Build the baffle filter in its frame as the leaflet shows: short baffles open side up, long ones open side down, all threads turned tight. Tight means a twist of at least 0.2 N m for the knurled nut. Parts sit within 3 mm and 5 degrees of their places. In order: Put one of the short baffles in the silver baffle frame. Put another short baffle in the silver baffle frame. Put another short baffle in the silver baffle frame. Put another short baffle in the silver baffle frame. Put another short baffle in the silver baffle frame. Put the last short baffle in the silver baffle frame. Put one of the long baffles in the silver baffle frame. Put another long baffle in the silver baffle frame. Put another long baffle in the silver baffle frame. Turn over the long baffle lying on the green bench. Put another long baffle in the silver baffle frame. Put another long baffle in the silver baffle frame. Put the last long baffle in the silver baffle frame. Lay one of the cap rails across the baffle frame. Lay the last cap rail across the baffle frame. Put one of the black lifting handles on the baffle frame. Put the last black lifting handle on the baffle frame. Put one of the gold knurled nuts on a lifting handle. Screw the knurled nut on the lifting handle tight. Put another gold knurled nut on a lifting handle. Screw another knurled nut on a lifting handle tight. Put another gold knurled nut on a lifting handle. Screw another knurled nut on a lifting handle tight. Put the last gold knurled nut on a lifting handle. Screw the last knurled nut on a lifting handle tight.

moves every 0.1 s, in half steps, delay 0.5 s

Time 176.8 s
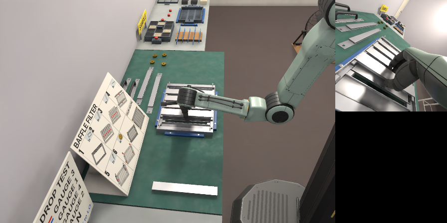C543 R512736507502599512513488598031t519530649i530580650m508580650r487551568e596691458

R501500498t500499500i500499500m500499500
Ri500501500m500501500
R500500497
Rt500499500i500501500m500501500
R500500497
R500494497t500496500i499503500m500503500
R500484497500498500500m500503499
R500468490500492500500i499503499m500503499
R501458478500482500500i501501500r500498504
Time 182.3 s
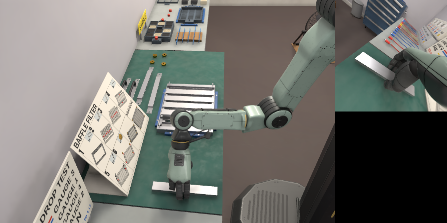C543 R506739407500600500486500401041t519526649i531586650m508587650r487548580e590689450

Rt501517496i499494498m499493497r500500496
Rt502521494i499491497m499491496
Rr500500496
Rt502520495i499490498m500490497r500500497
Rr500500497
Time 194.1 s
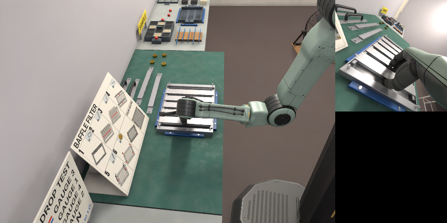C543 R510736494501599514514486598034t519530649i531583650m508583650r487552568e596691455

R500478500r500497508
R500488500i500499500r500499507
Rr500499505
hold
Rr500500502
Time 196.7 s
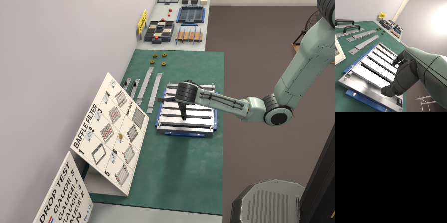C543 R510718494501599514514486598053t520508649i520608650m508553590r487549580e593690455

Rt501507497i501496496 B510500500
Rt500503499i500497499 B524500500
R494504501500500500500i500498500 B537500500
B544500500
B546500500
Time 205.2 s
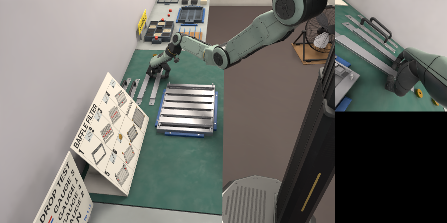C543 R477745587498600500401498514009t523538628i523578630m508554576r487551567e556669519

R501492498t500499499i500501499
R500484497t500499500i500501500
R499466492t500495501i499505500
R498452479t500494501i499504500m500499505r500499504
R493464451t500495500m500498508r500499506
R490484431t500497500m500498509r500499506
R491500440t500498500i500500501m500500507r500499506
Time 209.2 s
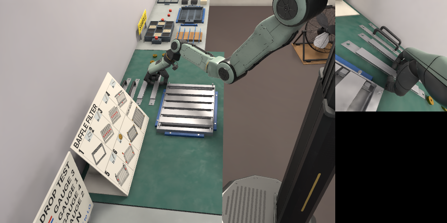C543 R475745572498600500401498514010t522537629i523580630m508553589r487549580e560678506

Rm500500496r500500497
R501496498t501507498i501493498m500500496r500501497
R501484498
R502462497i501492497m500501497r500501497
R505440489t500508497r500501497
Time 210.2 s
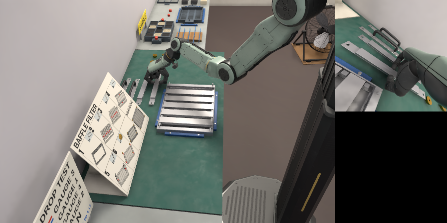C543 R475741572498600500401498514009t523538628i523578630m508553578r487550570e560679505

R556494400
R554498403
R549500414
R540500430
R527500448
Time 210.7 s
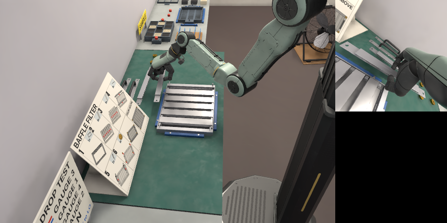C543 R484727557498600501401498514009t522538628i523578630m508554576r487551568e570687492

R517502466
R509502484
R503500495
hold
hold
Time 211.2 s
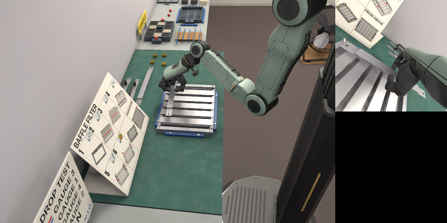C543 R498727532498600501401498514009t522538628i523578630m508554576r487551568e586694472

hold
B497500500
B487500500
B474500500
R507494497500500500500 B462500500
B454500500
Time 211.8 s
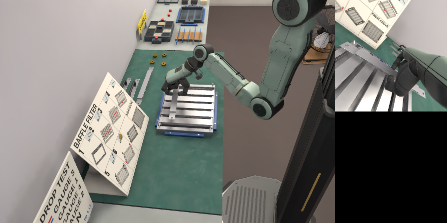C543 R500727527498600500401498514009t522538628i523578630m508554576r487551568e589694468

B450500500
B451500500
B456500500
B465500500
B477500500
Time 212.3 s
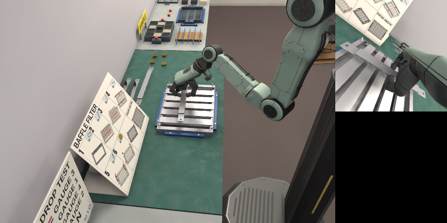C543 R513727524499600500401499514009t522538628i523578630m508554576r487551568e599694466

B490500500
hold
hold
R499500502
hold
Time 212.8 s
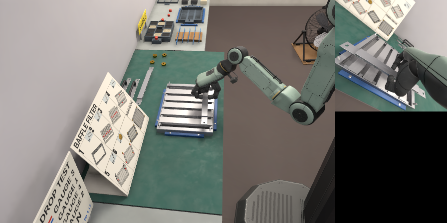C543 R536727517499600500401499514009t522538628i523578630m508554576r487551568e623694459

hold
hold
hold
hold
hold
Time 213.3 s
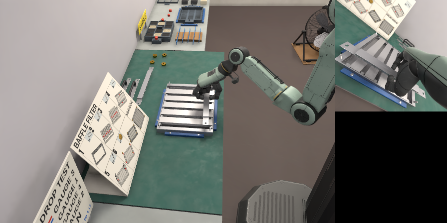C543 R537727518499600500401499514009t522538628i523578630m508554576r487551568e625694458

R500508500
R497520500t502508497m500500499r500501499
R496522499
R498518499
hold
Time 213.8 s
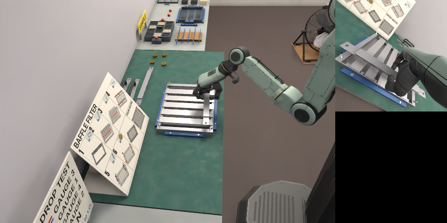C543 R537727517499600500401499514009t522538628i523578630m508554576r487551568e625694458

R500500500
R500498500
hold
hold
R514500498500500503500
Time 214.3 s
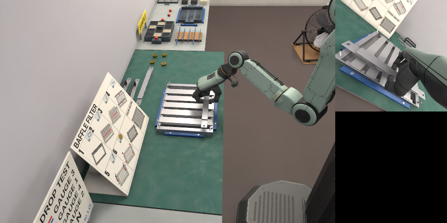C543 R536732517499600500401499514009t523538629i523578630m508554576r487552567e625694458

R527502497
R530502496499498502500
R523500499
R513502499
R504502501
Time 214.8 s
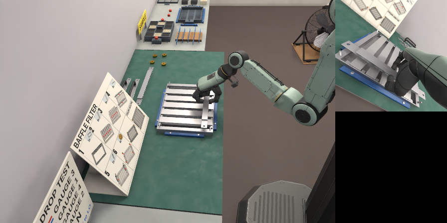C543 R536732518499600500401499514009t523538629i523578630m508554575r487552567e625694458

R500504500
R500504500
R500504500
R500504500
R500504500
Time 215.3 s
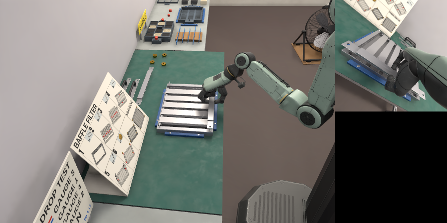C543 R542733517497600500401498513009t523538629i523578630m508554575r487552567e629694454

R500504500
hold
hold
hold
R500502500
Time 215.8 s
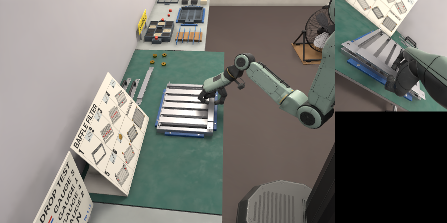C543 R542735517498600500401498513009t523538629i523578630m508554575r487552567e629694454

R500508500
R501512498
R501510498
R500508500
R500506500
hold
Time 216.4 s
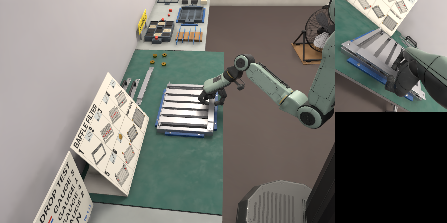C543 R542736517498600500401498513009t523538629i523578630m508554575r487552567e629694454

R500502500
hold
hold
R500498500
hold
hold
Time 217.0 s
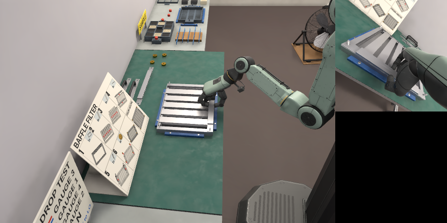C543 R542739517498600500401498513009t523538628i523578630m508554575r487552567e630694453

hold
R500502500t500505498i501495498
R500504500t500501500i500499500
Rt500499500i500501500
R497502500
Rt500499500i500501500
Rt500499500
R500494500t500496500i499505500
R500484500t500491499i499510500m500499506r500498505
R499466502t499489500i498511502m500498509r500497508
R494448505t498488506i498510507m500499510r500498509
R472440529t497488512i498506510m500500507r500499507
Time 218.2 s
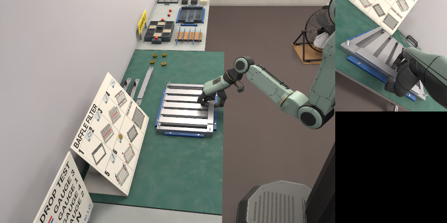C543 R542739517498600500401498513011t523536629i523579630m508554575r487552567e629694454

R448444556t497489516i498509516m500501505
R431460573500502497500t499491514i499508513r500500503
R422478582t502495508
R420490585500502500500t501498503m500500501
R420494585502504501500t501500501
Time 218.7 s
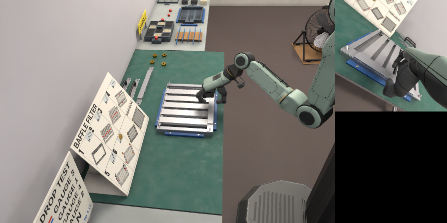C543 R541731518497600500401497513029t522524630i521592633m508552584r487549575e628694455

R423496585t500499500
R425498582502502501500t499499500
R433500570502502501500
R445498557
R461498541503502502500
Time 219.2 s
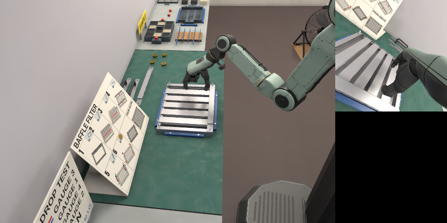C543 R523722537499600499401499514048t521511649i519602650m508553589r487549580e609689477

R475500529
R488502514502502501500
hold
hold
hold
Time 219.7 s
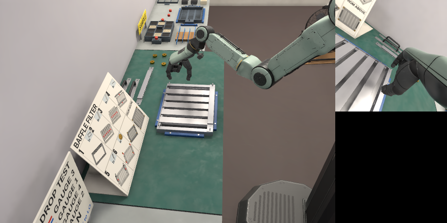C543 R504722558500600499401500516048t520510649i519602650m508553590r487549580e592677496

B503500500
B513500500
R497500500 B526500500
B538500500
B546500501
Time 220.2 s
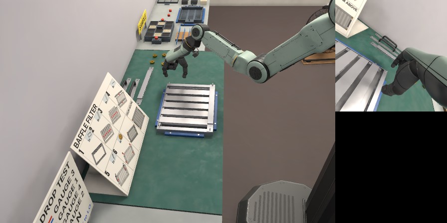C543 R500722562499600500401499517048t520510649i519602650m508553590r487549580e589674499

B549500501
B548500501
B544500500
B535500500
B522500500
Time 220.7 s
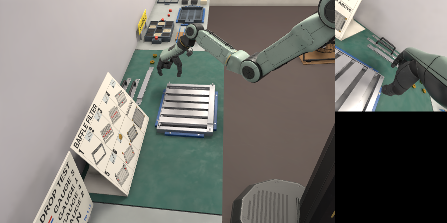C543 R490721565499600500401499517048t520510649i519602650m508553590r487549580e579674501

B509500500
hold
hold
hold
hold
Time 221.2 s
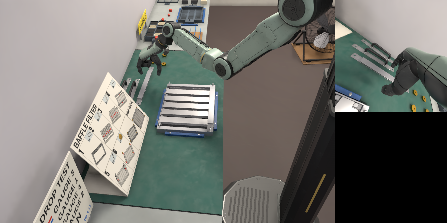C543 R465722571499600500401499517048t520510649i519602650m508553590r487549580e555674508

hold
hold
hold
hold
hold
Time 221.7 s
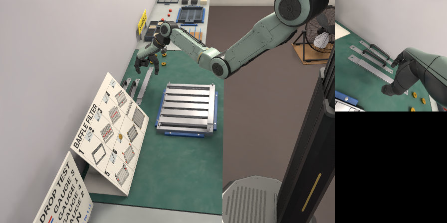C543 R464721571499600500401499517048t520510649i519602650m508553590r487549580e553674508

R500526500
R502546501501500498500
R502546501
R500534500
R500520500500500500500
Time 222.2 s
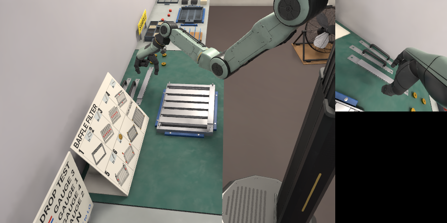C543 R464721572499600500401499517048t520510649i519602650m508553590r487549580e553674508

hold
hold
R501500498
hold
hold
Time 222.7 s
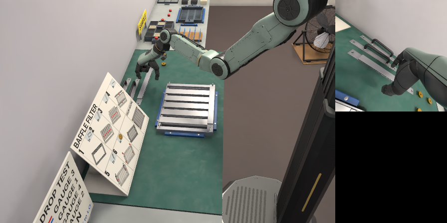C543 R464731572500600500401500517048t520510649i519602650m508553590r487549580e553674508

hold
R500514500
R502528501
R502534501
R500530500
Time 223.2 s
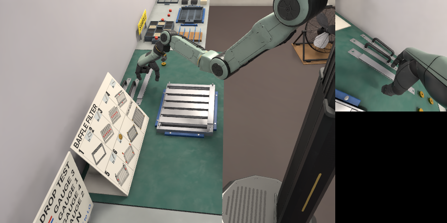C543 R464732572500600500401500517048t520510649i519602650m508553590r487549580e553674508

R503516500
R506504499
R508500499
R508500499
R511500498
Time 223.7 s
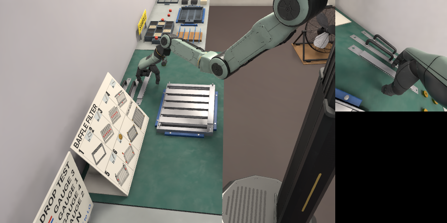C543 R464738572500600500401500517048t520510649i519602650m508553590r487549580e553674508

R514500498
R515500496i500497500
R515500496
R514500498
R513500499i501497500
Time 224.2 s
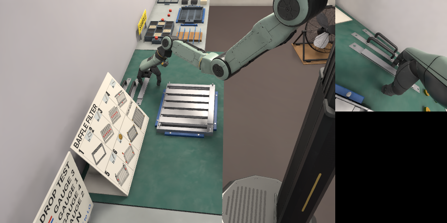C543 R466739572500600500401500517049t520510649i519604650m508553590r487549580e554675508

R510500500i501496500
hold
R498498499
R496498499
hold
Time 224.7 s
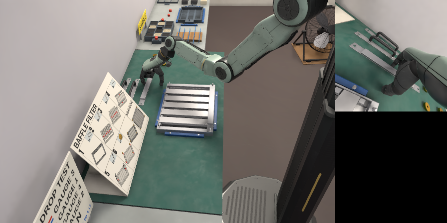C543 R469739571500600500401500517049t519510649i519604650m508553590r487549580e556677506

Ri499499500
Ri499501500
hold
R497498500t500501499i500499497
R490486503t500505494i500495491
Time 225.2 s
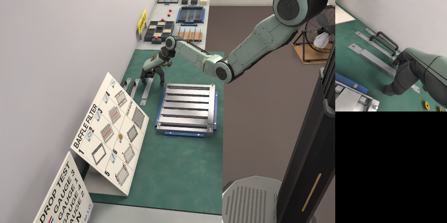C543 R470739571500600500401500517048t519510649i520600650m508553590r487549580e557677506

R484476506t501509486i501493486
R480488508500498503500t502511481i502492484
R478504507t502508486i503492489
R488506504t501505493i501496495
Rt500506498i500497499
Rt500502500i500496500
hold
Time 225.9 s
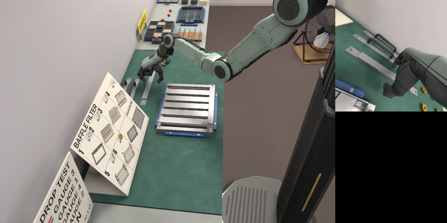C543 R467736572500600500401500517035t521518639i520593638m508553590r487549580e555676507

Rt500501500i500498500
Ri500499500m500500499
Rt501504499i501496499m500500497r500500498
Rt500499500i500500501m500499500r500499500
R498502499t500500501i500501500m500500501r500500501
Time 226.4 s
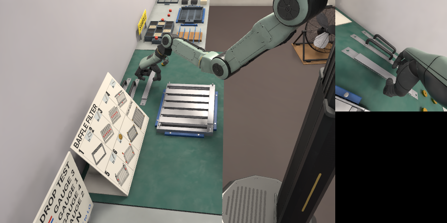C543 R465737572499600500401499516023t522527629i522585630m508553590r487549580e554674508

R497510500t500499501r500500501
R494520501500502500500i500501500
R496524502
R499524502
R500526500
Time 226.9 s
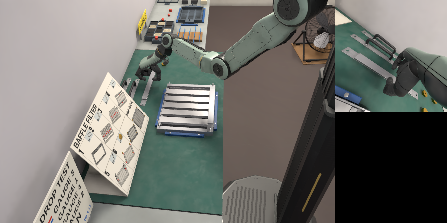C543 R465737572499600500401499516020t522529628i523582630m508552589r487548579e554674508

R501526498
R501514498
hold
hold
Rt500504500i500497501
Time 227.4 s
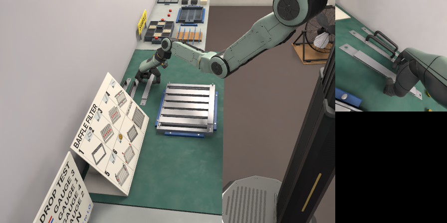C543 R464743573499600500401499517021t522528629i523584630m508553589r487548580e552673509

Rt500505500i500495501
Ri500495500
Rt500503500i501495500
Ri501495500
Rt500497500i501495500
Rt500498500i499500500
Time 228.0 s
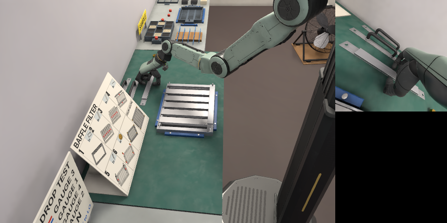C543 R464745573499600500401499517018t522530629i523582630m508553589r487548580e552673509

Rt500502499i500498499m500500499r500500499
Rt501506498i501495498m500500496r500500496
Rt501508497i501493497
Ri501493497m500500496r500500496
Rt500508498i501491497m500500496r500500497
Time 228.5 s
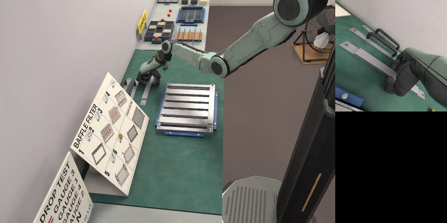C543 R464745573499600500401498517013t522532629i524576630m508553589r487548580e552673509

Rm500500496r500500497
Rm500500496r500500497
R500500500m500500496r500501497
R500492500
R500480500m500500497r500501497
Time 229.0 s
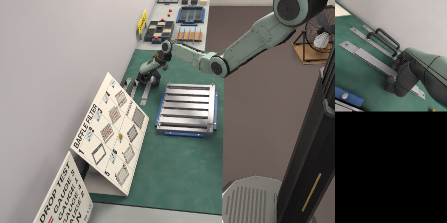C543 R464745573499600500401499517010t523535628i524575629m508553585r487548575e552673509

R500468500
R500466500m500501498r500501498
R500470500
R499478502m500501499r500502499
R497488500
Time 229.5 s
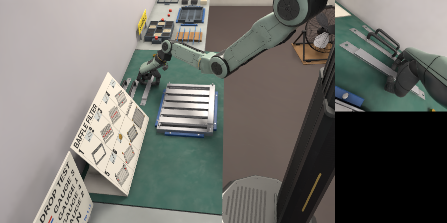C543 R464744573499600500401499517010t522535629i524575631m508553579r487549571e552673509

hold
hold
hold
hold
R502474497
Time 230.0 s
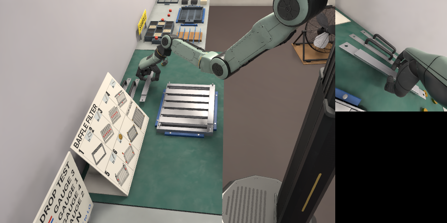C543 R464737573499600500401499517010t522535629i524575631m508554576r487551568e553674508

R505448489
R511434471500498500500
R518432451
R524444429
R532462407498498499500
R537482396
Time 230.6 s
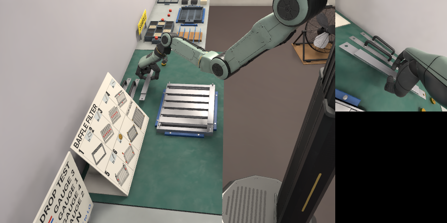C543 R464733572499600500401499517010t522535629i524575631m508554576r487552568e553674508

R538496392498498499500
R537512396
R535524402498498499500
R528538419
R519548445498498499500
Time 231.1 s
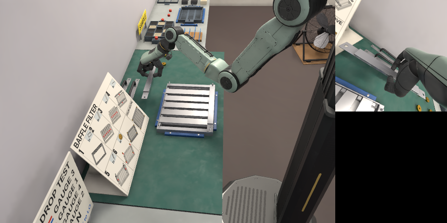C543 R471719554498600501401498516010t522535629i524575631m508554576r487552568e560682497

R512548469
R505538486
R501522496
R501506498498500499500
hold
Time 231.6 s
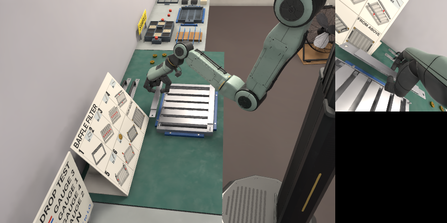C543 R479725529498600501401498515010t522535629i524575631m508554576r487552568e575691478

hold
hold
R514500498499500502500
R527502497498502503500
R530500496498502503500
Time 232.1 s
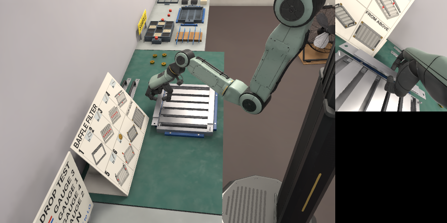C543 R480732526499600500401499514010t522535629i524575631m508554576r487552568e578693475

R522498496
R514502498499500502500
R504504501
R500504500
R500504500
